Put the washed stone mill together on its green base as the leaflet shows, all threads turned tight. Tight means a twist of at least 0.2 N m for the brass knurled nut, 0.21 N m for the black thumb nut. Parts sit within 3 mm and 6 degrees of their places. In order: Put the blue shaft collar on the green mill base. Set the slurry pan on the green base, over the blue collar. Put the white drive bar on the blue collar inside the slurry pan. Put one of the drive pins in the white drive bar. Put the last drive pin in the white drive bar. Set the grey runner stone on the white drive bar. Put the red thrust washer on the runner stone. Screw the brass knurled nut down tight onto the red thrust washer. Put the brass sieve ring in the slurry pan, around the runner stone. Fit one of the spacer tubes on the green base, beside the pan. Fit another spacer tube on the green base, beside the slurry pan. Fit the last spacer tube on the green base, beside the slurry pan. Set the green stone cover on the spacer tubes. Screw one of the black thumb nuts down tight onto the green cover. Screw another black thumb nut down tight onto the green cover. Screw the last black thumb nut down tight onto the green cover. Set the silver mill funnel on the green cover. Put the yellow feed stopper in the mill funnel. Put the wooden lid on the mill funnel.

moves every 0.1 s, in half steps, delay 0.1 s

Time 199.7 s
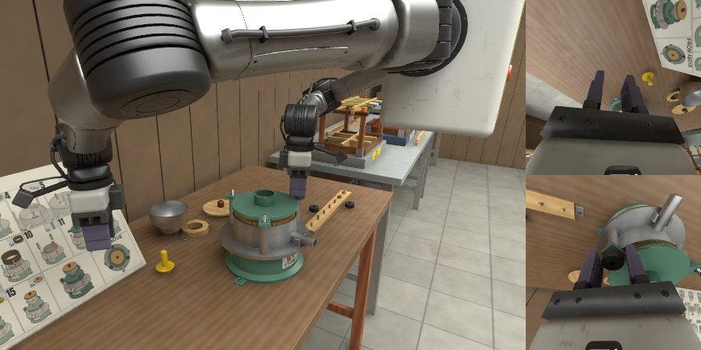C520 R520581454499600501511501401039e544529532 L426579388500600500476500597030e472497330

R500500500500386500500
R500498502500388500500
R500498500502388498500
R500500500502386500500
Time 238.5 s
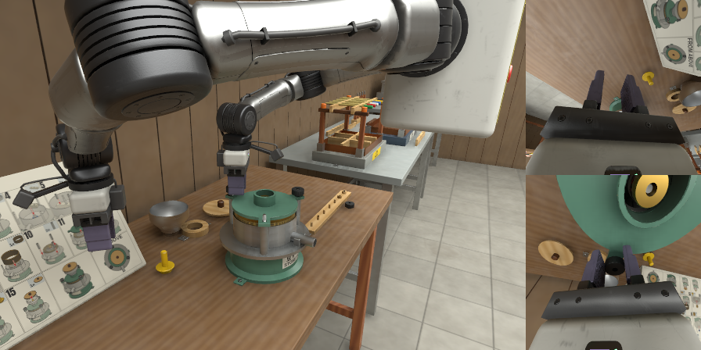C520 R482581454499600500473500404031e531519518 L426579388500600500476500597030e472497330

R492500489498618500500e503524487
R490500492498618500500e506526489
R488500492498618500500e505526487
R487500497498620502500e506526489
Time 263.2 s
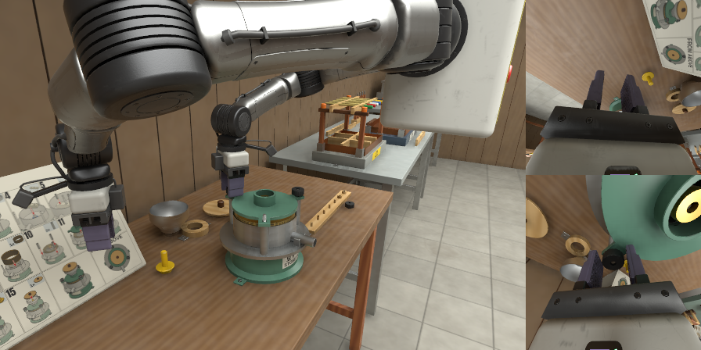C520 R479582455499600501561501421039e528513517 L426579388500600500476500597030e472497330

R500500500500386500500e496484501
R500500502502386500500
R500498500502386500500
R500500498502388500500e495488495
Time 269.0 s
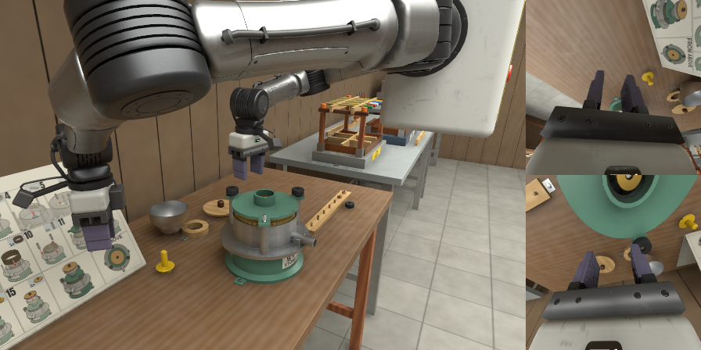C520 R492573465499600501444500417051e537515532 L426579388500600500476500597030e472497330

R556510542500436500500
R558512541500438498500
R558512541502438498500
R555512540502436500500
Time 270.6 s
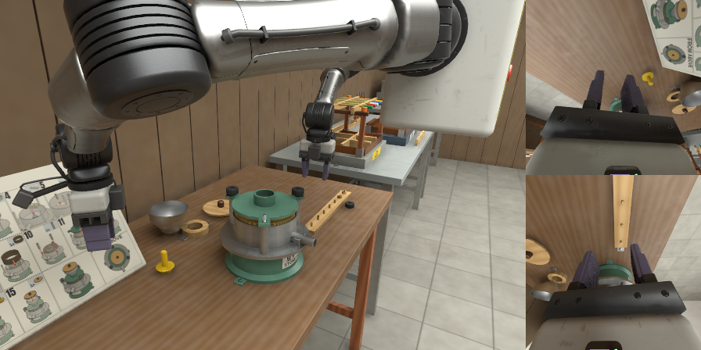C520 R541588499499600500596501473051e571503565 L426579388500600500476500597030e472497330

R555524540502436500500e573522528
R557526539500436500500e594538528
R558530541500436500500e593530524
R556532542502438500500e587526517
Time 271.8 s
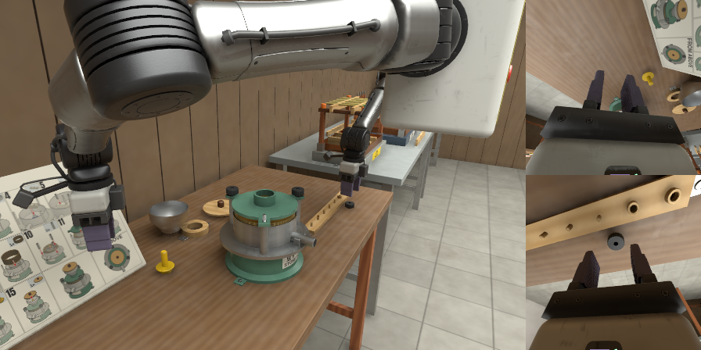C520 R573610522499600500556500583051e617516572 L426579388500600500476500597030e472497330

R502512502
R498506500
R498502500
hold
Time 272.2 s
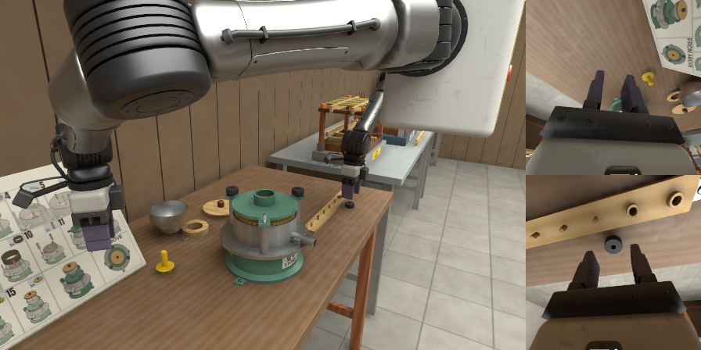C520 R573612523499600500555500583051e616517572 L426579388500600500476500597030e472497330

hold
R500500500
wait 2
R500512500
R500524500
R500534500
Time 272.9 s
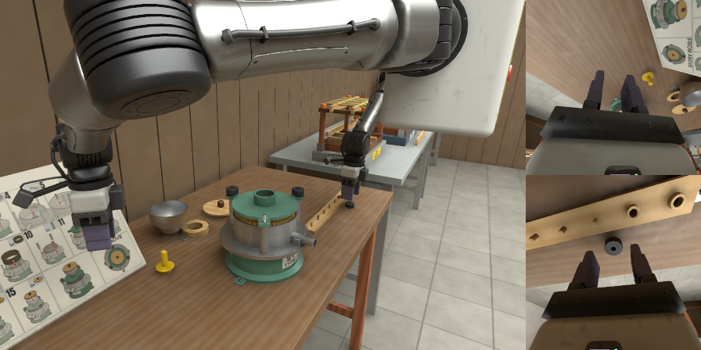C520 R573614523499600500555500583051e616518571 L426579388500600500476500597030e472497330

R500536500500500500460
R500534500500500500460
R500528500500500500460
R500514500500500500460
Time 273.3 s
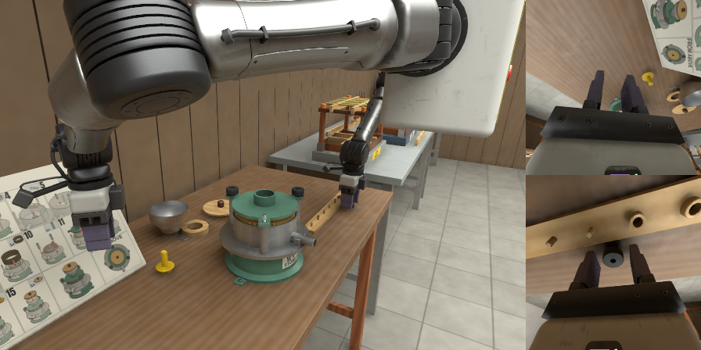C520 R573622523499600500555500583039e613522570 L426579388500600500476500597030e472497330

R500504500500500500461
hold
hold
hold
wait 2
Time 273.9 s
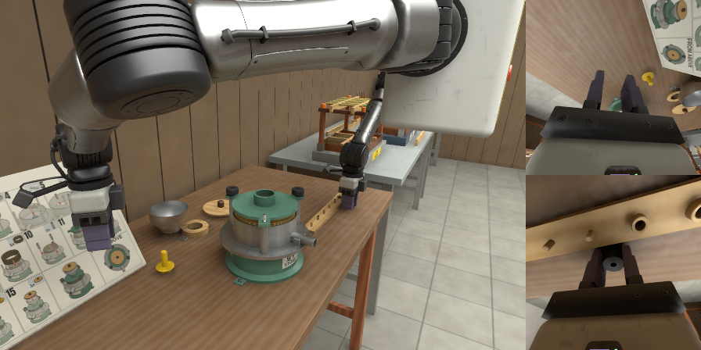C520 R573622523499600500555500583029e613523570 L426579388500600500476500597030e472497330

R500484500
R500464500
R497440495500498500500
R491420488500496500500
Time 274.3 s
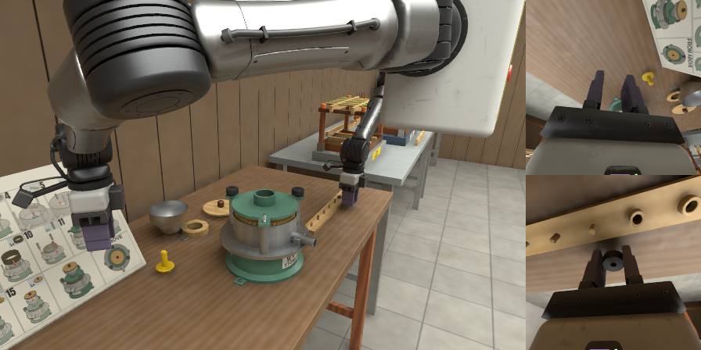C520 R573615522499600500555500584029e615519571 L426579388500600500476500597030e472497330

R480410473500492500500
R471410459500488500500
R462420447500484500500
R456428438500480500500
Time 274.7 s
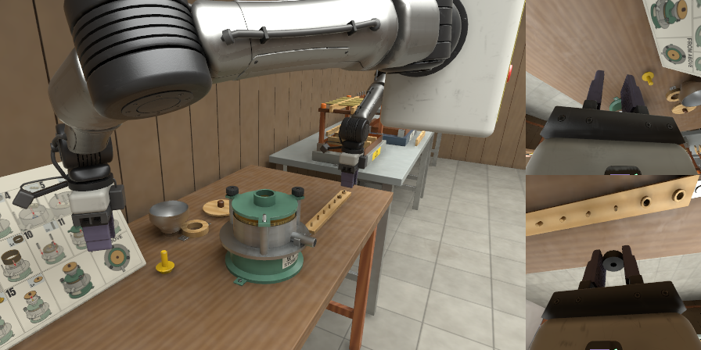C520 R567596514499600500548500588029e611514573 L426579388500600500476500597030e472497330

R451436429500478500500e398494492
R446444425500478500500
R445450422500478500500
R445456420500476500500
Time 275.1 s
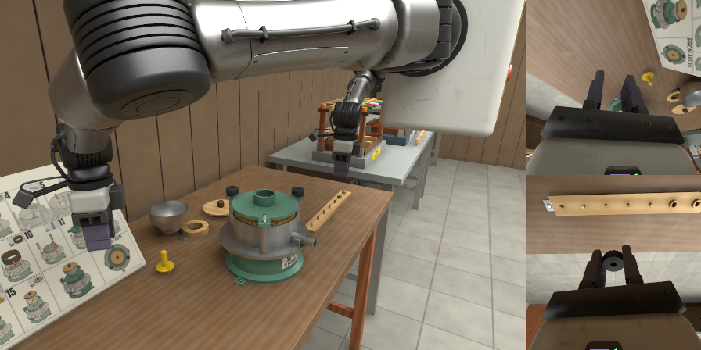C520 R556584499498600500533500594029e588513570 L426579388500600500476500597030e472497330

R442462418500474500500
R440466418500474500500
R440470416500476500500
R441474414500476500500
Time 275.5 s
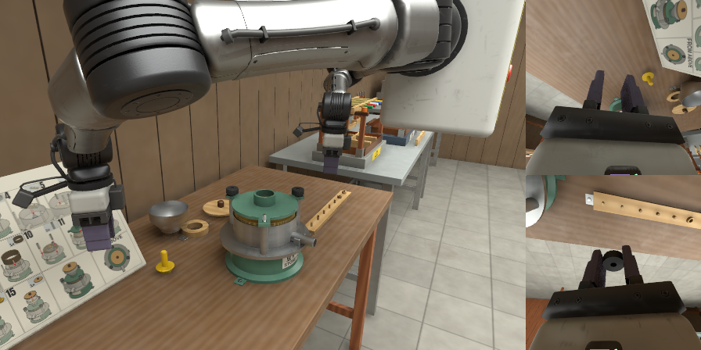C520 R543576481499600501515500599029e562513558 L426579388500600500476500597030e472497330

R439476414500474500500
R437478415500474500500
R439482414500474500500
R439486414498474500500
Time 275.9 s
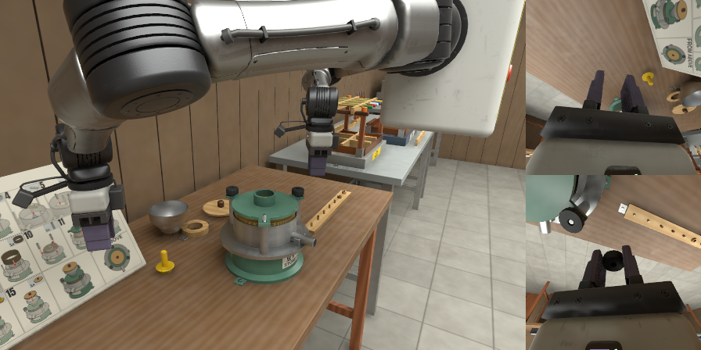C520 R530571462499600501495499600029e543511541 L426579388500600500476500597030e472497330

R437488413498474500500
R437490415500474500500
R439494414500474502500
R439498414498474502500
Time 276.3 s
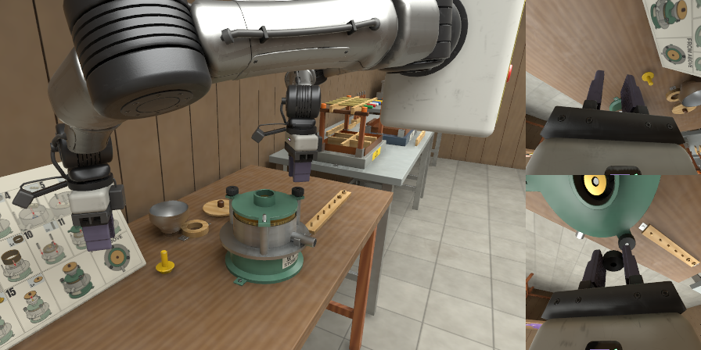C520 R517569444499600500476499597029e530509523 L426579388500600500476500597030e472497330

R439502413498474500500
R439506414500474500500
R441514420500476502500
R449520429498478502500
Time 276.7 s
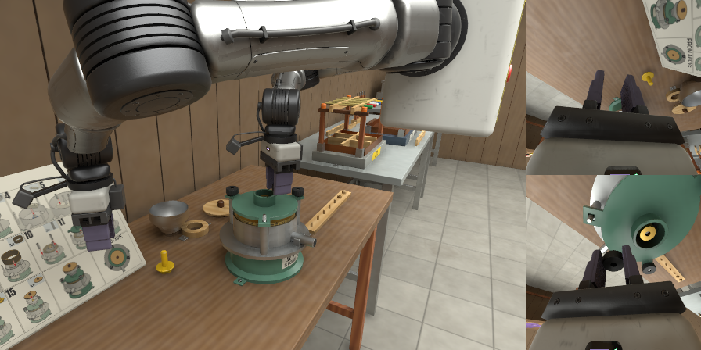C520 R504571425499600500458499591029e523510503 L426579388500600500476500597030e472497330

R466522454498486500500
R483520479500494500500
R493518495500498502500
R498512500
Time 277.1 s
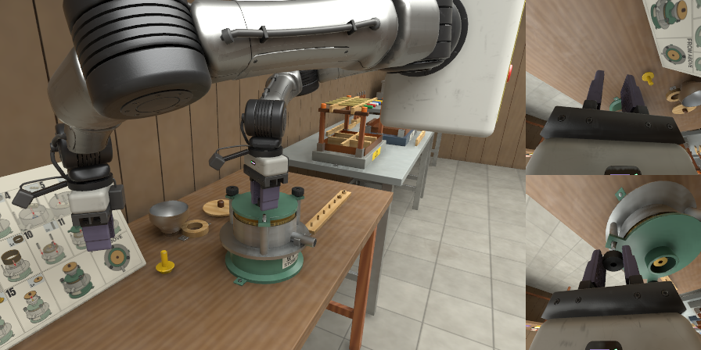C520 R499575419499600500452499587029e522512495 L426579388500600500476500597030e472497330

R500506500
R500504500
hold
hold
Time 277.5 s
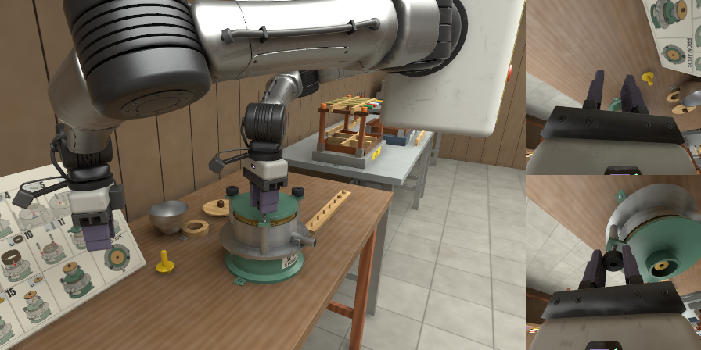C520 R499576418498600500451499587029e522513495 L426579388500600500476500597030e472497330

hold
R500504502500500498500
R500508502
R500510502
R500510500
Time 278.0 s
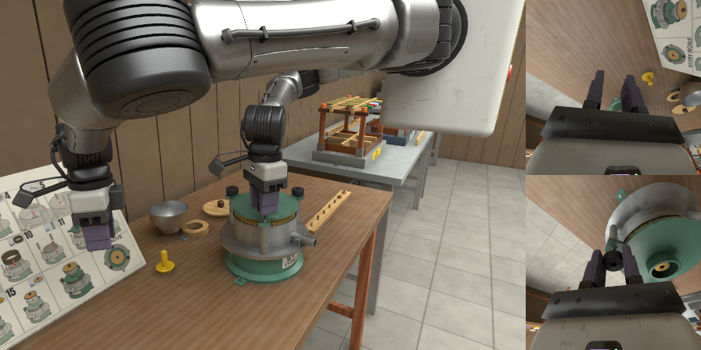C520 R499577419499600500451500587029e522514496 L426579388500600500476500597030e472497330

R500510500
R500510500
hold
R500502500
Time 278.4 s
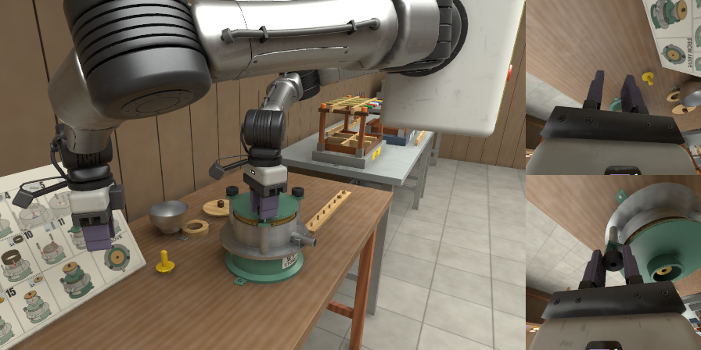C520 R499579419499600500452500587029e523515495 L426579388500600500476500597030e472497330

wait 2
R500504500
R500508500
R500512500
R500510500
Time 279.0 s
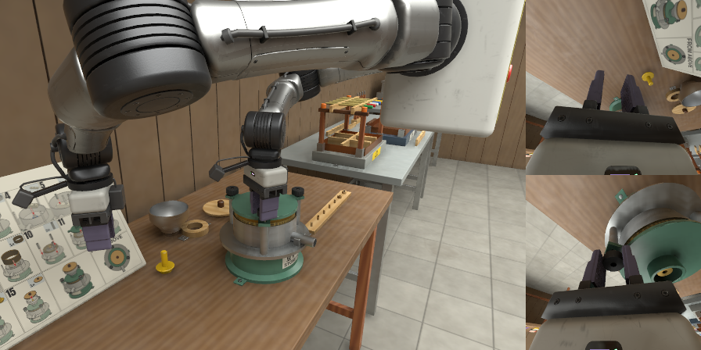C520 R499580419499600500452500587029e523516495 L426579388500600500476500597030e472497330

R500506502
hold
hold
R500504502500528500500
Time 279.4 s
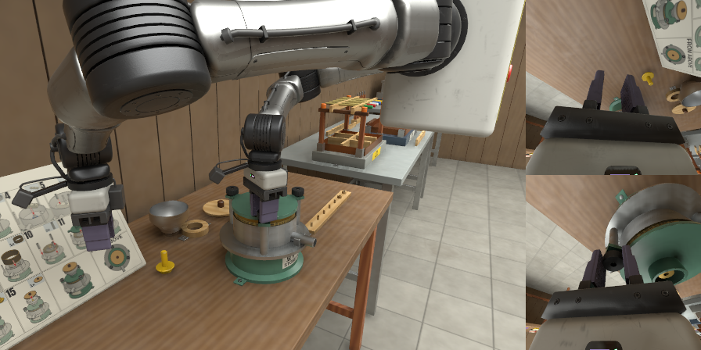C520 R499581419499600499451500587029e523516495 L426579388500600500476500597030e472497330

R500504502500558500500
R500504502498586500500
R500504502498606500500
R500504502498616500500
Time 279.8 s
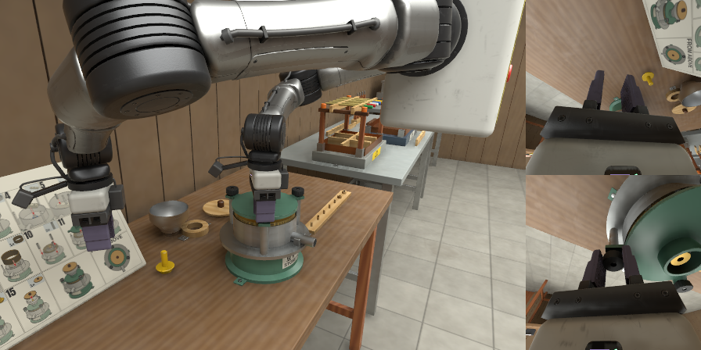C520 R499581419499600500507500600029e524520495 L426579388500600500476500597030e472497330

R500504502498616502500
R500504502498616502500e511528502
R500504500498618502500
R500504500498618502500
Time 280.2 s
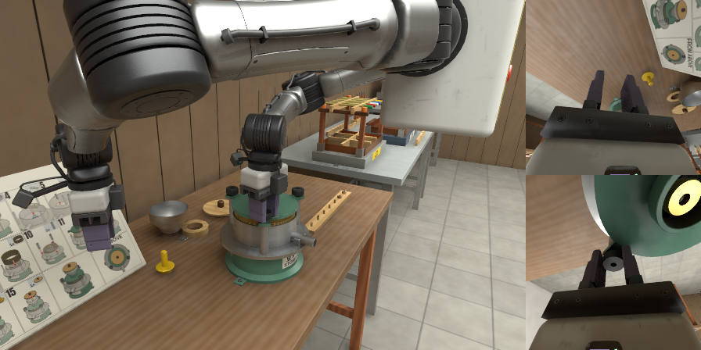C520 R499581419499600501580500560029e527526495 L426579388500600500476500597030e472497330

R500504500498616502500
R500502500499618504500
R500502500499618504500
R500502500499616504500
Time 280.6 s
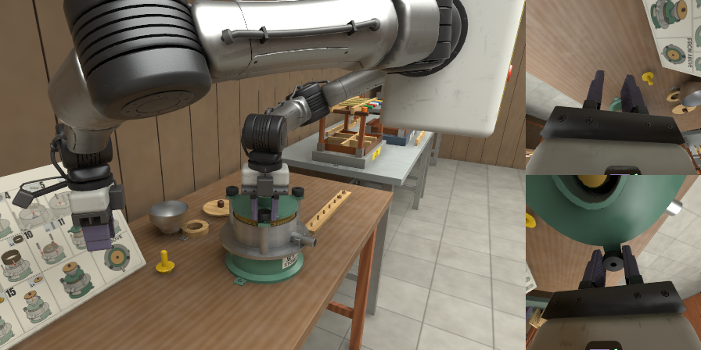C520 R499581419500600501598501479029e530534494 L426579388500600500476500597030e472497330

R500502498499616504500
R500502498496618503500e523540493
R498502498492618502500
R498502498492618502500
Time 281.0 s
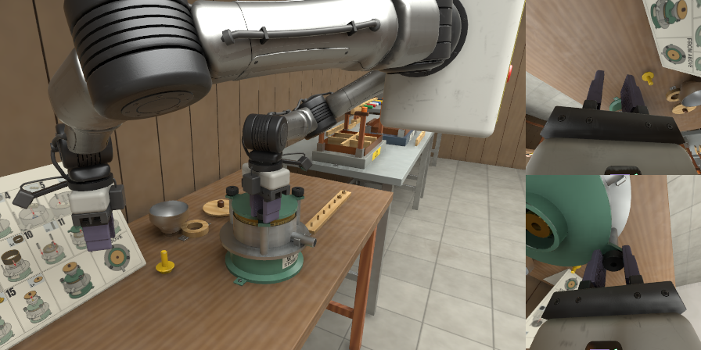C520 R500581419500600500549500413029e535543492 L426579388500600500476500597030e472497330

R498502498496618501500
R498502498496616499500
R498502498496618499500
R498500500498616498500e521524483
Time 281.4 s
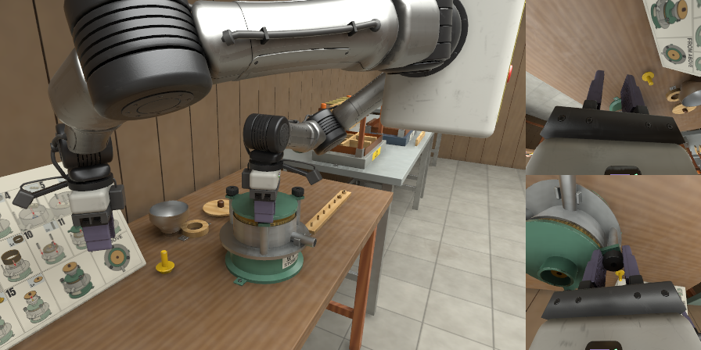C520 R500581419499600500466499406029e542552487 L426579388500600500476500597030e472497330

R496500501498614500500e507506496
R496500501496610499500e502502500
R498500500496610499500e502502500
R498500502498596500500e497498505
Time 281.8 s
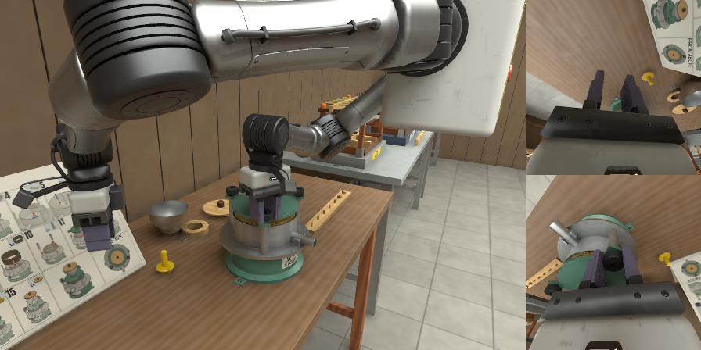C520 R499581418499600500408499461029e543553486 L426579388500600500476500597030e472497330

R498500502498578500500e500502502
R498500502498546500500
R498500502498520500500
hold
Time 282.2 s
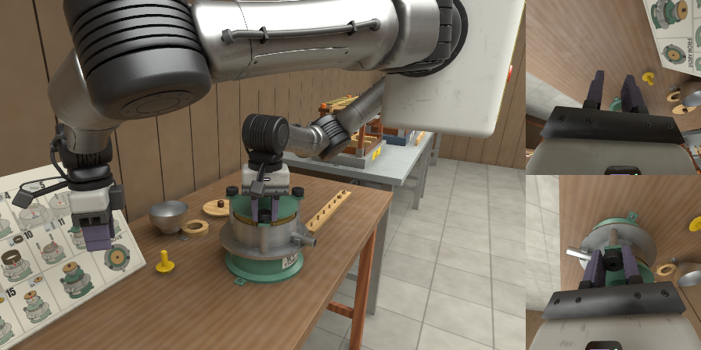C520 R499581418499600500400499498029e543553486 L426579388500600500476500597030e472497330

hold
R498500502500498500510
hold
hold
hold
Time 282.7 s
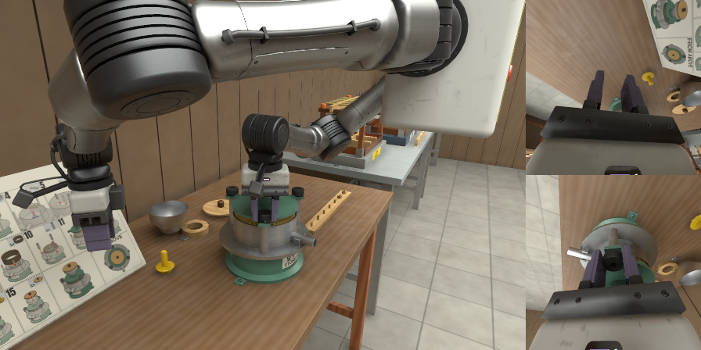C520 R499581418499600500400499498029e543553486 L426579388500600500476500597030e472497330

hold
hold
R502500500500490500500
R500500500500466500500
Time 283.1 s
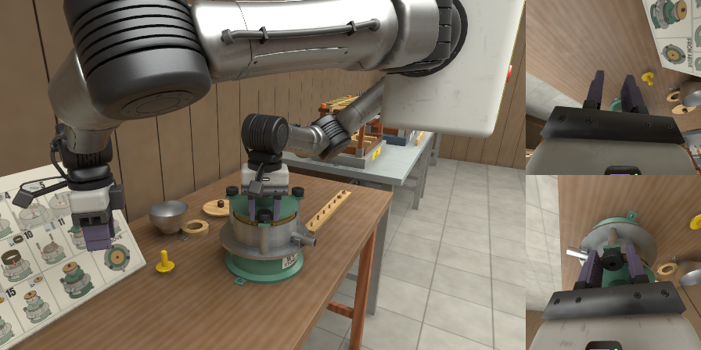C520 R499581419499600500400499497039e543553486 L426579388500600500476500597030e472497330

R500500500500436502500e469460529
R500500500500410502500e458444535
R498498502502394502500
R500500500502388500500
